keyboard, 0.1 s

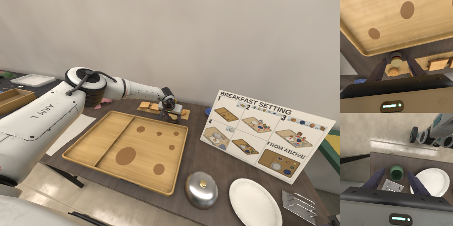R 451 504 9, 0 100 0, -96 0 30, 84. L 25 511 549, 16 91 38, -92 0 38, 71. Base. Head 17 40. Camera 1374, 0 64 76, 100 0 0

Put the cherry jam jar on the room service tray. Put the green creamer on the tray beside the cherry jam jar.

R> f5 L> d1 f5 w2
